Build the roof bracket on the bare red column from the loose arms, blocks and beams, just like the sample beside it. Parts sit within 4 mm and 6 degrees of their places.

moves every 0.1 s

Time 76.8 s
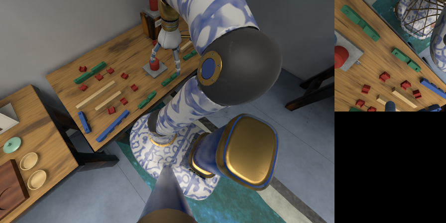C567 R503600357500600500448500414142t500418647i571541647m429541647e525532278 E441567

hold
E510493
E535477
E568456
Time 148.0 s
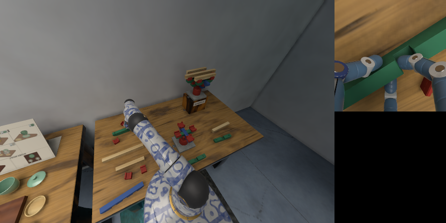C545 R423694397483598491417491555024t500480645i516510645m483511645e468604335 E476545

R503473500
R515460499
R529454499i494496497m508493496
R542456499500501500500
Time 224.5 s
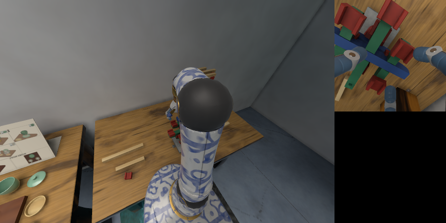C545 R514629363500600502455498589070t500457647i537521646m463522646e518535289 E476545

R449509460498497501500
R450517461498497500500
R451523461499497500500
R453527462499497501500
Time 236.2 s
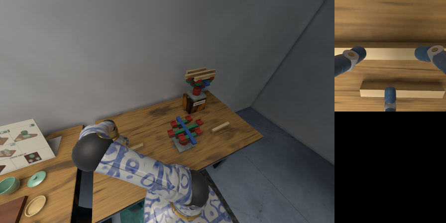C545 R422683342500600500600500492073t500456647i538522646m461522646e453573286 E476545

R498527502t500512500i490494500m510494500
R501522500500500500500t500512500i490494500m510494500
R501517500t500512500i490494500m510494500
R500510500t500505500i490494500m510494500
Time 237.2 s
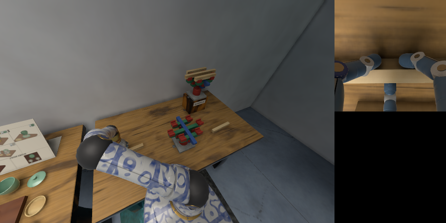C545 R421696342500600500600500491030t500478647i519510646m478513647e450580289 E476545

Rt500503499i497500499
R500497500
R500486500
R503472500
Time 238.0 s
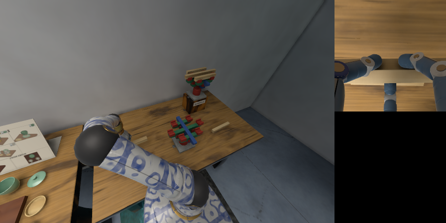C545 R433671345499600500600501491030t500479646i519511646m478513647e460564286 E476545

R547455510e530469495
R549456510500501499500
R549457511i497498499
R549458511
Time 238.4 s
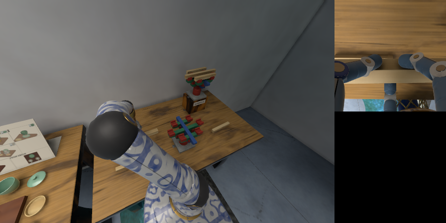C545 R453653350499600501599501490030t500479646i519510646m478513647e475550284 E476545

R550458511
R551459511
R554463511i497501499m506497498
R556466512499501498500
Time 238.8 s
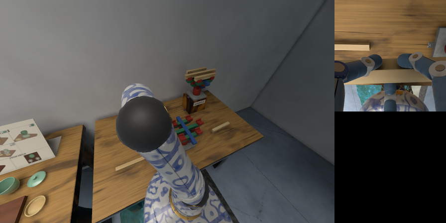C545 R475636354499600501600501490029t500479646i519509646m478513647e492540283 E476545

R558470513
R560475514
R562485514
R564493514
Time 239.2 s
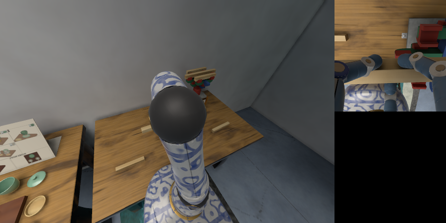C545 R500628360499600500599501489029t500479646i519510646m478513647e506536284 E476545

R564503514
R562511514
R558516513i497502499m505496498
R550517511
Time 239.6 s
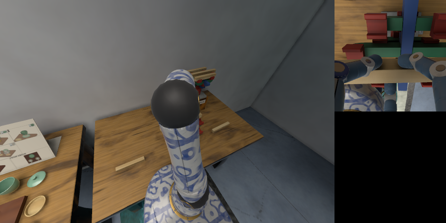C545 R522632365500600500599500489029t500479646i518510646m478513647e506537292 E476545

R533518507
R517518504
R506512501i498499499m506497498
hold
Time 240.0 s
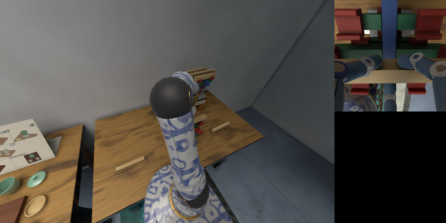C545 R532639367500600500599500489029t500479646i518510646m478513647e504540300 E476545

hold
hold
hold
hold
R499501499499502499500
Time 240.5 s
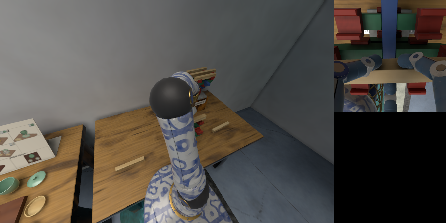C545 R532639367500600500599500489029t500479646i519509646m478513647e504540300 E476545

R498503499497503499500i497501499m505496498
R499503499498502499500
hold
hold
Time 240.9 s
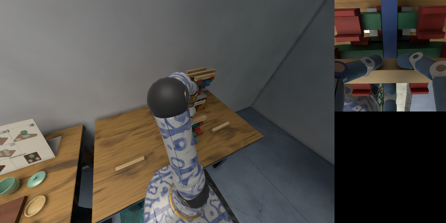C545 R531640367502600498599498487029t500479646i518509645m478513647e503541301 E476545

hold
R500500500499499500500
R500501500
R500503500499499501500
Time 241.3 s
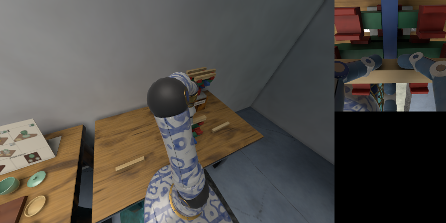C545 R531640367502600497599498487029t500479646i518510645m478513647e502541302 E476545

R500504500
R500504500
R500504500i497502500
hold
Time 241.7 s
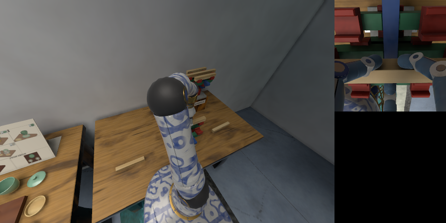C545 R531642367501600497599499488029t500479646i518510646m478513647e502542303 E476545

R500501500
hold
hold
hold
R500501500
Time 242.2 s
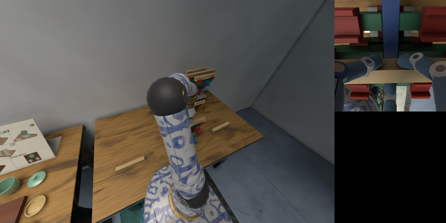C545 R531643367501600497599499488029t500479646i518510646m477513647e502542303 E476545

R500503500
R500504500
R500503500
hold
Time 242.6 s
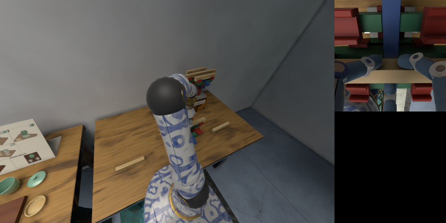C545 R531644367501600497599499488029t500479646i518510646m477513647e502542304 E476545

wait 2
Rt500501500i499501500m503498499
Rt500499500i499500500m501500500
R500499500i501501500m499500500
R500499501t500498500i502501500m499501500
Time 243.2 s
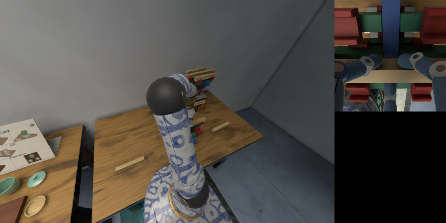C545 R531644367501600497599499488032t500478646i519510646m476514648e502542304 E476545

R500498501t500498500i503502500m498501500
R500496500t500497500i503502500m498501499
R500485500t500491500i508505500m494504499e500496492
R503473502t500486500i512507500m490506499
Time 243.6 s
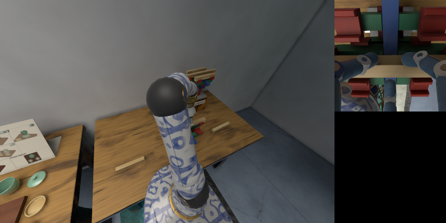C545 R531640367501600497599499488044t500471646i525514646m472516647e502542303 E476545

R518469510t500483500i515509500m487508499
R536472521500499500500t500486500i513508500m489506500
R550485529m494503500
R555499532500499500500
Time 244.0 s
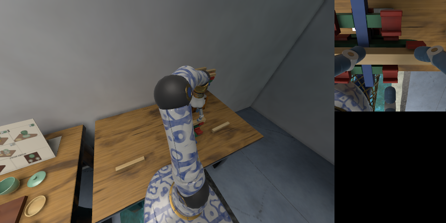C545 R547631377501600497599499489074t500455646i539522646m460523647e506543309 E476545

R558507533501499500500
R560511533
R560515531501498500500
R559520527
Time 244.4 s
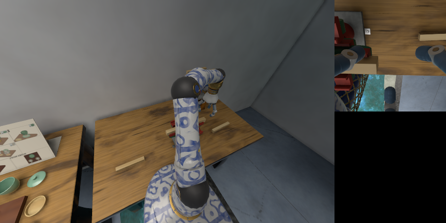C545 R568635389500600497600500491075t500454646i539523646m460523647e517555330 E476545

R558527523502498499500e538534534
R557533519e540536529
R555538514502499500500e542537524
R552543510502499500500
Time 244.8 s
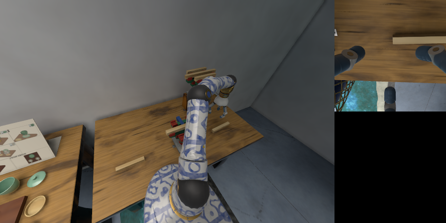C545 R592647397500600498600500493075t500454646i539523646m460523647e535571343 E476545

R550547507502498500500
R548549504
R544547503502499500500
R538543502
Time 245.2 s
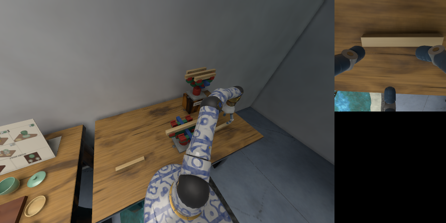C545 R613669400499600499600501495075t500454646i539523646m460523647e553588347 E476545

R527535502502499499500
R516527501
R507515500
hold
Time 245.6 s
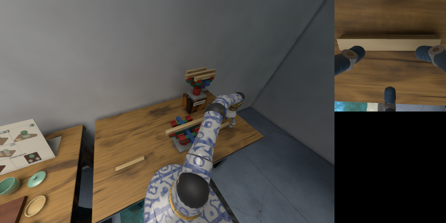C545 R619678400500600500600500495075t500454646i539523646m460523647e561598347 E476545

R500500500
hold
R500503501t500503500i498499500m503499500
R496516506t500508500i493496500m507496500
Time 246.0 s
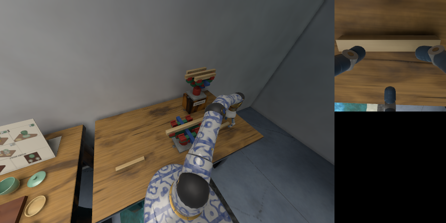C545 R619679400500600500600500495075t500455646i539523646m461522647e561598347 E476545

R492529510t500512500i490494500m511494500
R492532508t500512500i490494500m511494500
R497527503t500512500i490494500m511494500
R500522500t500512500i490494500m511494500
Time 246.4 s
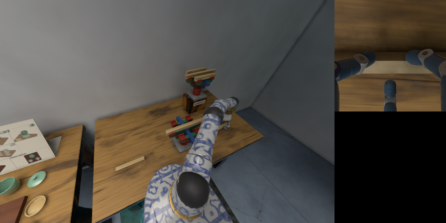C545 R617692403500600500600500495043t500472647i527515646m474515647e561606349 E476545

R500518500t500505500i490494500m509495500
R500510500t500505500i496498500m505497500
Rt500504500i496498500m500500499
Rt500503499i497499499m505497498
Rt500503498m506496497
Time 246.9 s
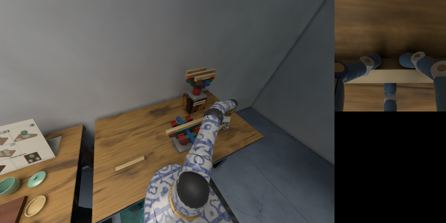C545 R617695403500600500600500495032t500478647i520511646m478513647e562609349 E476545

Rt500503499i496498499m508495498
Ri497499499
hold
hold
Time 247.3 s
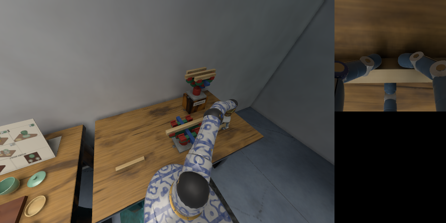C545 R617695403500600500600500495030t500478647i519510646m479512647e562609349 E476545

R500486500
R499470498
R493456489e482462501
R487447478e472447499
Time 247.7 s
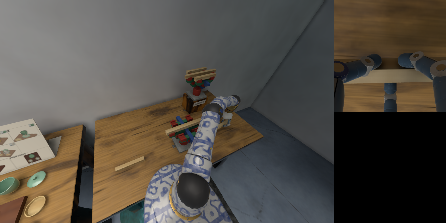C545 R615682400500600501600500495030t500478647i519509646m479513648e558600349 E476545

R481445469499501500500e466440493
R478447462499502500500i497501499m506495497e466441487
R477451460
R475451458
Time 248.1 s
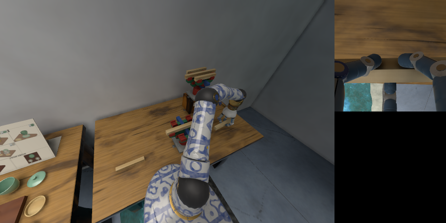C545 R607660385501600501600499494030t500478647i519510646m479512647e543574343 E476545

R474452458498502501500
R472453459
R467457461
R461460463498501500500
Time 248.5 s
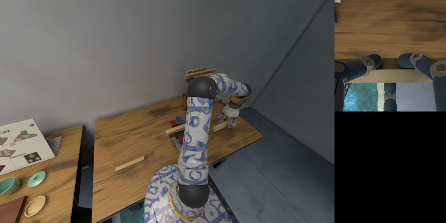C545 R594642368501600501600499492030t500478647i519510646m478512647e530554329 E476545

R454466466498502500500
R448472470e468469449
R442482477498502501500i497502500m507494497
R437491485
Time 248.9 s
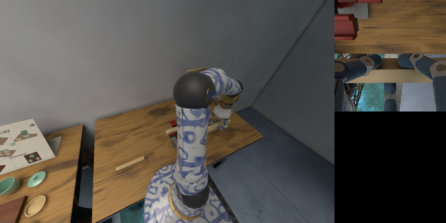C545 R571632357501600500599499490030t500478647i519510646m478512647e518540307 E476545

R434499491
R434505494498501500500
R439508496
R446510496499501501500
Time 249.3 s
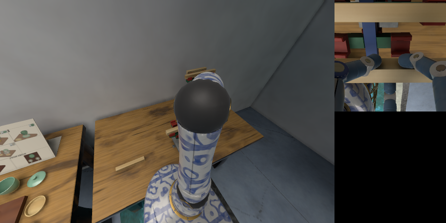C545 R545634354502600499599498489030t500478647i519510646m478512647e517535288 E476545

R464513497500501501500
R482515498i497499499m507496498
R493511500
hold
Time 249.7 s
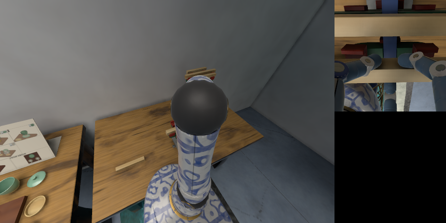C545 R538639353501600499599498488030t500478647i519509646m478512648e516535287 E476545

hold
hold
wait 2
R500499500
R499499500i496501499m507495497
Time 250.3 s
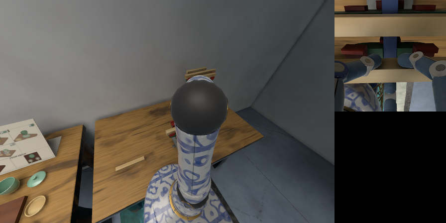C545 R537639353501600499599499488030t500478647i519509646m478512648e515535287 E476545

hold
hold
hold
R501502501499500500500
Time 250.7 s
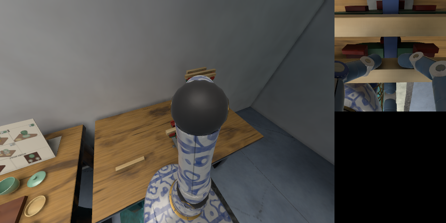C545 R537639353501600499599499488030t500478647i519510646m478512648e515535287 E476545

R502506501498501500500
R501507501498501500500
R500506500
R500504499
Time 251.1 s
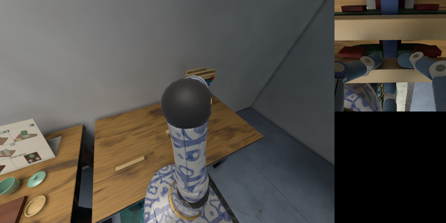C545 R538642353501600497599499487030t500478647i519510646m478512648e511536292 E476545

R500504500
hold
R500501500
hold
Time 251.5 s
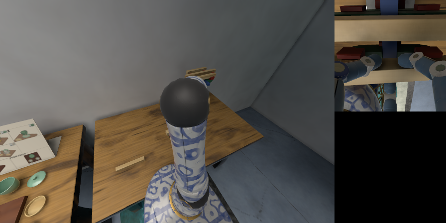C545 R538643353501600497599499487029t500478647i519510646m478512648e510536292 E476545

hold
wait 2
R500497500i496502499m507494497
R500493500
R500491500
